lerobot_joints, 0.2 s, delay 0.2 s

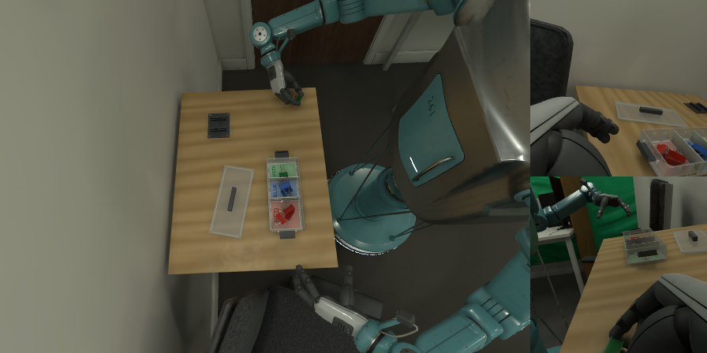R joints 51 41 -52 59 115 -96 -49, 397 -248 12, -73 24 -64, 31 95 2, 10, tips 17 28 124, 15 64 126, 6 44 70. L joints -9 23 32 118 84 -77 9, 378 290 92, 1 -82 -57, -100 -1 0, 96, tips 15 12 123, 21 -106 124, 4 -106 125. Torso joints 265. Base. Camera 508 278 737, 1 -33 -94, -100 2 -1
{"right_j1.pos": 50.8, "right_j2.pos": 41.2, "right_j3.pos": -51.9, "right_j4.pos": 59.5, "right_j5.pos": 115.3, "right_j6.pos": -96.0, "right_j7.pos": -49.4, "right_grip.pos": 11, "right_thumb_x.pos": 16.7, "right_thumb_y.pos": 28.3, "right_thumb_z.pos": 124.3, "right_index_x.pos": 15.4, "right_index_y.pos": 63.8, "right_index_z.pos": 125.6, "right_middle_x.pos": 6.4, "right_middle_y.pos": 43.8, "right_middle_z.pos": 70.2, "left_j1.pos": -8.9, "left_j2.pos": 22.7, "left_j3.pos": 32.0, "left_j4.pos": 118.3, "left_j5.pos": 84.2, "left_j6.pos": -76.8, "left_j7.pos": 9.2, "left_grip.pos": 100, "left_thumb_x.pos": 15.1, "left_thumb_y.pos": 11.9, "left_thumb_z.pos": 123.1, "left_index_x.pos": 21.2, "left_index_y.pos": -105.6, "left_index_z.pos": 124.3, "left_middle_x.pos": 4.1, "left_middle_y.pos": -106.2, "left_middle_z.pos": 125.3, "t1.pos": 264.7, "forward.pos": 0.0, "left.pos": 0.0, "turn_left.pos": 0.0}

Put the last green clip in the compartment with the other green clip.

{"right_j1.pos": 50.9, "right_j2.pos": 42.4, "right_j3.pos": -51.0, "right_j4.pos": 62.1, "right_j5.pos": 116.1, "right_j6.pos": -95.5, "right_j7.pos": -46.9, "right_grip.pos": 0, "right_thumb_x.pos": 15.8, "right_thumb_y.pos": 35.1, "right_thumb_z.pos": 122.6, "right_index_x.pos": 16.6, "right_index_y.pos": 57.5, "right_index_z.pos": 123.8, "right_middle_x.pos": 6.4, "right_middle_y.pos": 43.8, "right_middle_z.pos": 66.6, "left_j1.pos": -8.9, "left_j2.pos": 22.7, "left_j3.pos": 32.0, "left_j4.pos": 118.4, "left_j5.pos": 84.2, "left_j6.pos": -76.8, "left_j7.pos": 9.2, "left_grip.pos": 100, "left_thumb_x.pos": 15.1, "left_thumb_y.pos": 11.9, "left_thumb_z.pos": 123.1, "left_index_x.pos": 21.2, "left_index_y.pos": -105.6, "left_index_z.pos": 124.3, "left_middle_x.pos": 4.1, "left_middle_y.pos": -106.1, "left_middle_z.pos": 125.3, "t1.pos": 264.6, "forward.pos": -0.3, "left.pos": 0.2, "turn_left.pos": 0.0}
